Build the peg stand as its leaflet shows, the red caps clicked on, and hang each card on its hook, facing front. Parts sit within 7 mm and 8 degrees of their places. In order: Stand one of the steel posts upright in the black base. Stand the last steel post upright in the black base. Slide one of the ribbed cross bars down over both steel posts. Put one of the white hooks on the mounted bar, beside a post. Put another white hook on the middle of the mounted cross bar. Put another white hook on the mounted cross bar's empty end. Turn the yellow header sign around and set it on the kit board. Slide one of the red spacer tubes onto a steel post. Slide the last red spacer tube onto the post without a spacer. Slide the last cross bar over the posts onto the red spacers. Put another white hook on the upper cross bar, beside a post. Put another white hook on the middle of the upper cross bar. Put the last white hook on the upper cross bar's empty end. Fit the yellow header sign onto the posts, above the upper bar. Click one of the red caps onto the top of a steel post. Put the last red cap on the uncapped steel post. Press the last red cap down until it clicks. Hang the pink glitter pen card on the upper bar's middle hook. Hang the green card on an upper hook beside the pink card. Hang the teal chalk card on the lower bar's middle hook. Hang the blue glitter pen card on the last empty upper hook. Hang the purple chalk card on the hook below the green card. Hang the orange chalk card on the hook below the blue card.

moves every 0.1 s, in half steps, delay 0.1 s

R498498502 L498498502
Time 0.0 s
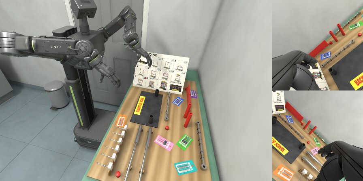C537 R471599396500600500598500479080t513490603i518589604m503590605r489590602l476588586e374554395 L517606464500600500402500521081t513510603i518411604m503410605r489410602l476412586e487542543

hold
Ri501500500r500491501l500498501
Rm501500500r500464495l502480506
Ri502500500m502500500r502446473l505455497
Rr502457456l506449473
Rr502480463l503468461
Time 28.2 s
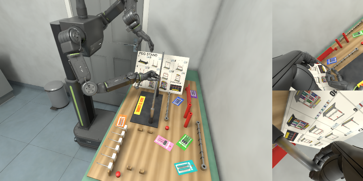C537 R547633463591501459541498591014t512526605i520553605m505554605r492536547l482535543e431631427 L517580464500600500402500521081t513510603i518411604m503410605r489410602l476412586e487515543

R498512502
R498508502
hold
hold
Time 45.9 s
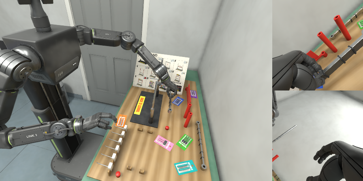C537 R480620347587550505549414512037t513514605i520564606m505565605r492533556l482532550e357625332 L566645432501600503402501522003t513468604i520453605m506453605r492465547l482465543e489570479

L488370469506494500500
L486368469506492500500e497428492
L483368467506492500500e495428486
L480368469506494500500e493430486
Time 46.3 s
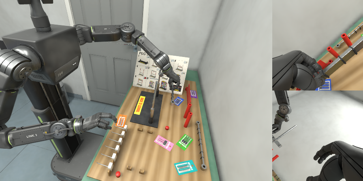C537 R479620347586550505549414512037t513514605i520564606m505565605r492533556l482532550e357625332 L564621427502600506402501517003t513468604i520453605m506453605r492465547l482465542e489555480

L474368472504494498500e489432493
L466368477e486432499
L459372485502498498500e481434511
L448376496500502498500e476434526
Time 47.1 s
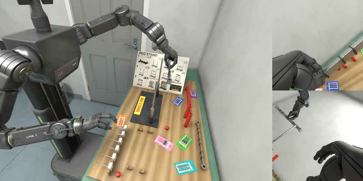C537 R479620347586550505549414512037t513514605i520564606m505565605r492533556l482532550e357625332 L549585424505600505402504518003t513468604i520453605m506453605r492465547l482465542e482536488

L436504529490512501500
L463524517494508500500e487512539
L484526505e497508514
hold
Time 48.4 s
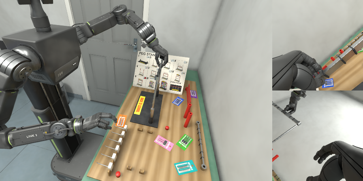C537 R479620347586550505549414512037t513514605i520564606m505565605r492533556l482532550e357625332 L540588428505600500403505525003t513468604i520453605m506453605r492465547l482465542e478536500

L496506502
L496508502
L498510502
L498510500
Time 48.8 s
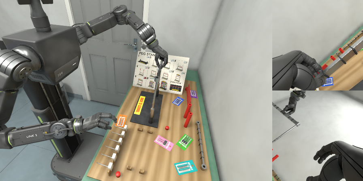C537 R479620347586550505549414512037t513514605i520564606m505565605r492533556l482532550e357625332 L539590428505600501403504524003t513468604i520453605m506453605r492465547l482465542e478537500

L498510500
L496510500
L496506500t503481492m499511494r499499500
hold
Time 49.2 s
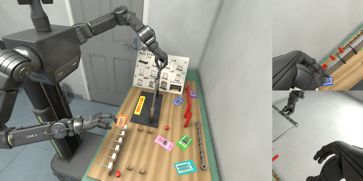C537 R479620347586550505549414512037t513514605i520564606m505565605r492533556l482532550e357625332 L540592428505600501403504524003t513468604i520453605m506453605r492465547l482465542e478538500

hold
hold
L498512500
L498530500
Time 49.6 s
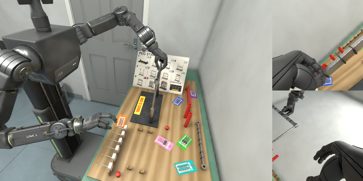C537 R479620347586550505549414512037t513514605i520564606m505565605r492533556l482532550e357625332 L540592428505600501403504524003t513468604i520453605m506453605r491464547l482465542e479538500

L498556500
L498574502500500498500e512528495
L496588502e514534493
L496596500e515540491
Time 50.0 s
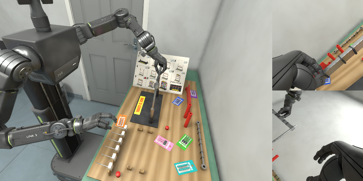C537 R479620347586550505549414512037t513514605i520564606m505565605r492533556l482532550e357625332 L540603428505600501403505524003t513468604i520453605m506453605r491464547l482465542e481543499

L496602500e517548489
L496604500e517550487
L496602500e517550483
L496598500
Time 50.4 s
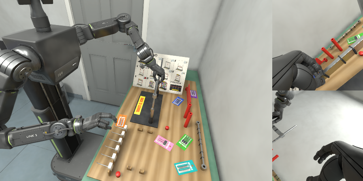C537 R479620347586550505549414512037t513514605i520564606m505565605r492533556l482532550e357625332 L540621428505600501403505524003t513468604i520453605m506453605r491464547l482465542e484551497

L496584502
L496568502
L498546500
L498528500
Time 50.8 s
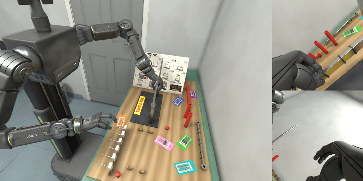C537 R479620347586550505549414512037t513514605i520564606m505565605r492533556l482532550e357625332 L540635429505600501403505524003t513468604i520453605m506453605r491464547l482465542e485559495

L498512500
hold
hold
L498500502t502486494i498507497m499508495
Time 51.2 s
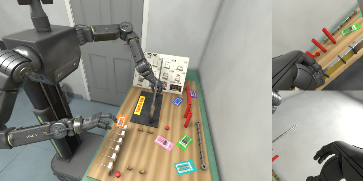C537 R479620347586550505549414512037t513514605i520564606m505565605r492533556l482532550e357625332 L540638428506600501403505524003t513469604i520453605m506453605r491464547l482465542e485560495

Lt501495498i499502499m500503498
Lt500501500i500499500m500499500
Lt500501500i500499500m500499500
Lt500502500i500498500m500498500
Lt500502500i500498500m500498500
Lt500504500i500496500m500495500r500501501l500500501
hold
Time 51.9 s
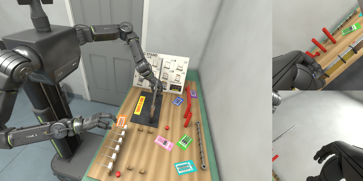C537 R479620347586550505549414512037t513514605i520564606m505565605r492533556l482532550e357625332 L540638429505600501403505524010t513472604i520449605m506449605r491464547l481465543e485560495

Lt500503500i500497500m499497500r500502505l500501503
Lr500501504l501502505
L498496500t499504500i500496500m499497500
L496486500t499505500i500495500m500495500r500499503l500500502
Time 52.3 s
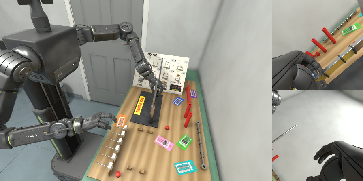C537 R479620347587550505549414512037t513514605i520564606m505565605r492533556l482532550e357625332 L540638429505600501403505524016t513475604i520446605m505446605r491466551l482467547e485560495

L496470500r500499503l500500501
L494450500r500500502l500500501e495470508
L490436501r500500502e493458509
L475424510498500500500l500500501
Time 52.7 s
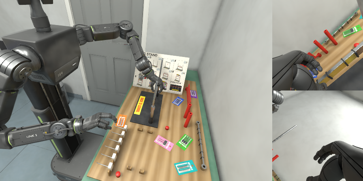C537 R479620347587550505549414512037t513514605i520564606m505565605r492533556l482532550e357625332 L539631428506600501403505524025t512479604i520442605m505441605r491466554l482467549e485556496

L454420522498498500500r500501501
L436420535l501500501
L427424546
L430428553
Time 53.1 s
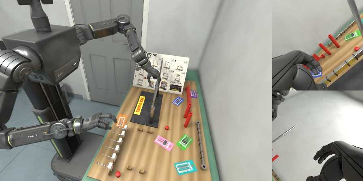C537 R479620347587550505549414512037t513514605i520564606m505565605r492533556l482532550e357625332 L530618433506600500403506523026t512480604i520442605m505441605r491466555l482467550e479549506

L436428557e445472572
L448434554502502502500e447476564
L457442547e452482554
L467456537
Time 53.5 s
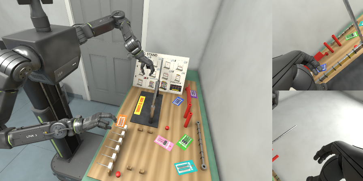C537 R479620347587550505549414512037t513514605i520564606m505565605r492533556l482532550e357625332 L521607442506600500403506524026t512480604i520442605m505441605r491466555l482467550e470546517

L474468526
L483482513
hold
L496496502
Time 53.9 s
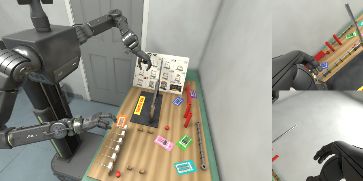C537 R479620347587550505549414512037t513514605i520564606m505565605r492533556l482532550e357625332 L518603446506600500403505524026t512480604i520442605m505441605r491466555l482467550e466545521

hold
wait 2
B499502499
B498508496
B496517491
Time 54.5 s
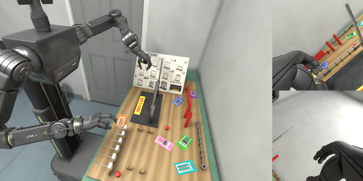C537 R479620347586550504549414512037t513514605i520564606m505565605r492533556l482532550e356625333 L518603446505600501403505524026t512480604i520442605m505441605r491466555l482467550e466545522

B494527486
B492536482
B491544478
B490550474
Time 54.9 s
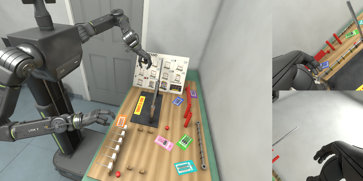C537 R476620356587550501550414510037t513514605i520564606m505565605r492533556l482532550e353625350 L519603453505600500404505528026t512480604i520442605m505441605r491466555l482467550e472545533

B489556471
B488561469
B487564467
B487565466
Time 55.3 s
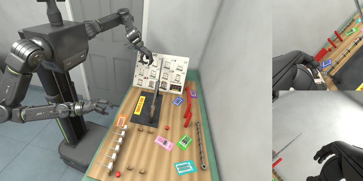C537 R472620370586550494550414506037t513514605i520564606m505565605r492533556l482532550e349625371 L522603463505600500407505535026t512480604i520442605m505441605r491466555l482467550e481545545

B487566466
B487565467
B487563468
B488559470
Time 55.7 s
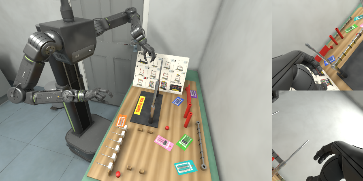C537 R469620393585550484551414500037t513514605i520564606m505565605r492533556l482532550e346625411 L529603480505600499411505546026t512480604i520442605m505441605r491466555l482467550e498545567

B489554472
B490548475
B491541479
B493533483
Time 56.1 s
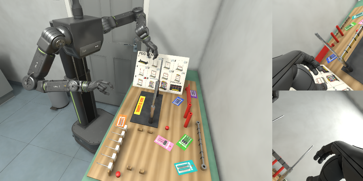C537 R468620408584550478551414497037t513514605i520564606m505565605r492533556l482532550e346625430 L534603490505600499415505552026t512480604i520442605m505441605r491466555l482467550e508545577

B495524488
B497514493
hold
hold
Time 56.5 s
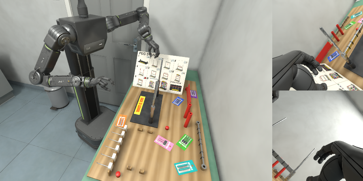C537 R468620416583550475550414495037t513514605i520564606m505565605r492533556l482532550e347625443 L537603496505600498417505555026t512480604i520442605m505441605r491466555l482467550e514545583

hold
hold
hold
R498490500502500506500t500504500i500496500m500497500
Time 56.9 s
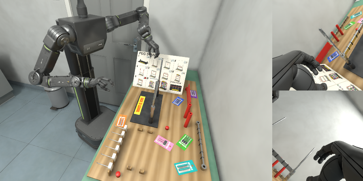C537 R467620415583550475550414495037t513514605i520564606m505565605r492533556l482532550e347625443 L537603495505600499417505555026t512480604i520442605m505441605r491466555l482467550e514545584

R499486492505500514500t500504499i500498500m500499500
R510490475510500523500t501511498i499495499m500496499r500501498l500501499
R523504460514500531500t500501500i500499500m500499500r500501500l500501500
R536518447515500539500t500505499i499496499m500497499r500500499l500500499
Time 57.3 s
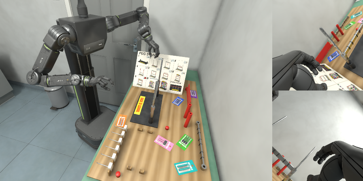C537 R468619413578558477558419492027t513521604i520560605m505562605r492534555l482533550e348621432 L537603495505600498417505555026t512480604i520442605m505441605r491466555l482467550e514545584

R545530436517500543500t499496501i500501501m500499501r500500501l500500501
R549538430515500545500i500501500
R551544426516500547500
R548546424516502547500
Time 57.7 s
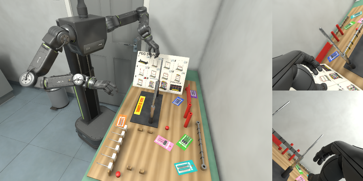C537 R476625403562577484576436485029t512519605i520560605m505561605r492534556l482533550e358611411 L537603495505600499417505555026t512480604i520442605m505441605r491466555l482467550e514545584

R548548422514502547500
R546548422514502547500
R546548422514502547500
R545550426511502545500
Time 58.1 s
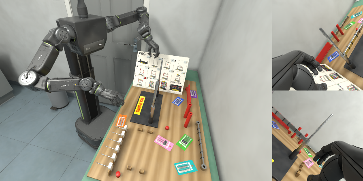C537 R483634391541591490588458480030t512518605i520561605m505561605r492534556l482533551e369604402 L537603495505600499417505555026t512480604i520442605m505441605r491466555l482467550e514545584

R543552431511502545500
R536552443509502539500
R529548456509502533500
R520542472506502526500
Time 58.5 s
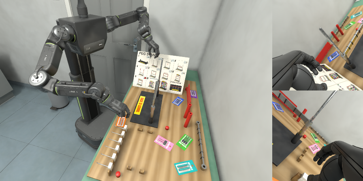C537 R490644378513599497596487476030t512518605i520561605m505561605r492534556l482533551e390602398 L537603495505600499417505555026t512480604i520442605m505441605r491466555l482467550e514545584

R511538485504502520500
R506524496
hold
hold
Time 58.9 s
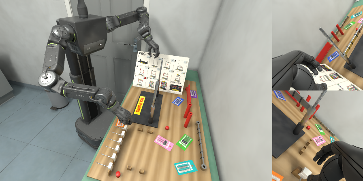C537 R492650375503600500597497475030t512518605i520561605m505561605r492534556l482533551e396602399 L537603495505600499417505555026t512480604i520442605m505441605r491466555l482467550e514545584

R498500500
R498500500500500500500
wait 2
R498514500t500502500m500499500
R498528498500500498500t501507499i500498500m500497499r500500499l500500499
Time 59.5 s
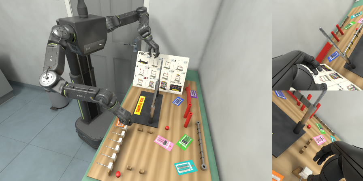C537 R492651375502600500597498475030t512518605i520561605m505561605r492534556l482533551e396603399 L537603495505600499417505555026t512480604i520442605m505441605r491466555l482467550e514545584

R498538498t500502500m500498500r500499500
R500538500t500504499m500498499
R500532500t500499500i500499500m500499500
R500524502t500499500
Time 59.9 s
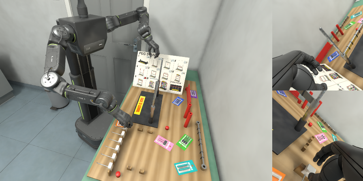C537 R492657375503600500597497475023t513522604i520559605m505558605r492533556l482533550e397605401 L537603495505600499417505555026t512480604i520442605m505441605r491466555l482467550e514545584

Rr500501500
hold
hold
Rt500502500i500498500m500498500
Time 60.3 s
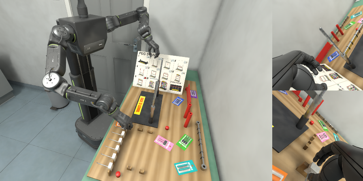C537 R492659375503600500597497475024t513521604i520558605m505558605r492534556l482533550e397606401 L537603495505600499417505555026t512480604i520442605m505441605r491466555l482467550e514545584

Rt500504500i500496500m500496500
Rt500504500i500496500m500496500
Rt500504500i500496500m500496500
Rt500503500i500496500m500496500
Rt500503500i500496500m500495500
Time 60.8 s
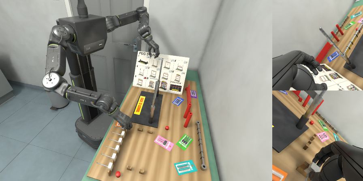C537 R492659375503600500597497475016t513525604i520554605m505553605r492534556l482533550e397606401 L537603495505600499417505555026t512480604i520442605m505441605r491466555l482467550e514545584

Rt500504500i500495500m500495500
Rt500499500i500495500m500501500
Rt500505498i500498499m500497498r500500499
R496500500t501512496i499496498m500494497r500500497l501500498
